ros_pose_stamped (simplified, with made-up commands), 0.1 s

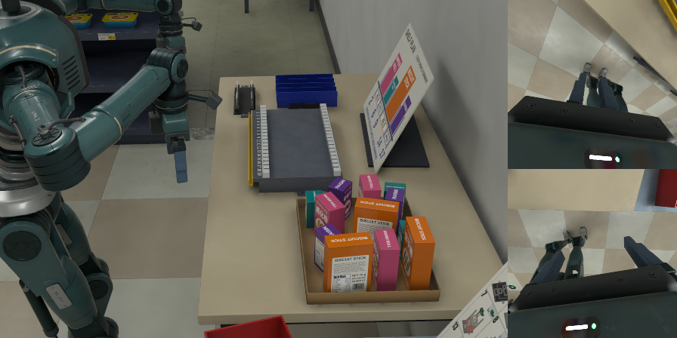R 315 -329 1112, 0 0 -100, 0 -100 0, 110. L 412 327 1025, -1 -13 -99, 13 -98 13, 24. Base. Camera 177 -1520 1797, 21 83 -51, 97 -26 -3
right_pose: {position: {x: 0.3147, y: -0.3285, z: 1.1116}, orientation: {x: 1.000, y: 0.000, z: 0.000, w: 0.000}}
right_gripper: {position: 0.1100}
left_pose: {position: {x: 0.4116, y: 0.3269, z: 1.0251}, orientation: {x: 0.996, y: 0.065, z: -0.008, w: 0.064}}
left_gripper: {position: 0.0239}
base: {forward: 0.0000, left: 0.0000, turn_left: 0.000}

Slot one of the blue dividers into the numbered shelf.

right_pose: {position: {x: 0.3146, y: -0.3285, z: 1.1117}, orientation: {x: 1.000, y: 0.000, z: 0.000, w: 0.000}}
left_pose: {position: {x: 0.4293, y: 0.3175, z: 1.0094}, orientation: {x: 0.998, y: 0.056, z: -0.004, w: 0.033}}
